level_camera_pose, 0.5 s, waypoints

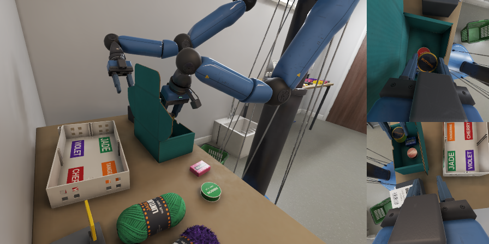R -226 208 743, 37 77 -52, -82 0 -58, 45. L -34 255 620, -24 91 35, 82 0 58, 51. Camera 386, 4 41 91, 100 -10 0
R444552436537577448418500442045 L492564405476591535582500558051

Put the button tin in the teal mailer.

L479564419476591533582500558049
